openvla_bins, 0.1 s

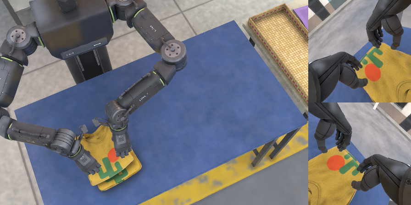R -237 225 1382, -2 19 98, 68 72 -13, 32, tips 13 18 104, 17 62 105, 4 63 105, -11 63 102, -23 65 91. L -145 176 1404, -16 27 95, -28 -93 22, 32, tips 13 -18 104, 18 -62 105, 4 -63 105, -11 -64 102, -23 -65 92. Base. Camera 2268, -4 -44 -90

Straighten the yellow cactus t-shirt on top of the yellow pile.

132 132 127 131 125 129 94 127 122 129 129 131 128 128 130 128 128 128 128 128 128 128 131 134 126 132 128 128 96 128 133 129 128 125 128 128 128 128 128 128 128 128 128 128 128 128 128
